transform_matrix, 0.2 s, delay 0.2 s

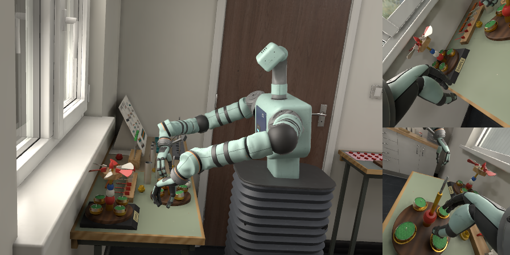R 485 37 100, -31 19 -93, 51 86 1, 45, tips 13 10 105, 20 68 105, 6 68 106. L 499 377 113, 0 0 -100, -91 43 0, 19, tips 13 -24 105, 20 -55 105, 5 -55 105. Base. Camera 532 1634 689, -8 -97 -23, -99 6 9
right matrix: -0.805 0.506 -0.310 0.485 0.468 0.863 0.192 0.037 0.365 0.010 -0.931 0.100; gripper: 0.045; thumb: 0.013 0.010 0.105; index: 0.020 0.068 0.105; middle: 0.006 0.068 0.106
left matrix: -0.425 -0.905 0.003 0.499 -0.905 0.425 0.003 0.377 -0.004 -0.002 -1.000 0.113; gripper: 0.019; thumb: 0.013 -0.024 0.105; index: 0.020 -0.055 0.105; middle: 0.005 -0.055 0.105
base: 0.000 0.000 0.000

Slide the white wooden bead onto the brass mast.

right matrix: -0.724 0.616 -0.309 0.464 0.564 0.788 0.248 -0.034 0.396 0.006 -0.918 0.110; thumb: 0.013 0.010 0.104
left matrix: -0.427 -0.904 0.003 0.499 -0.904 0.427 0.004 0.377 -0.004 -0.001 -1.000 0.113; index: 0.020 -0.055 0.106
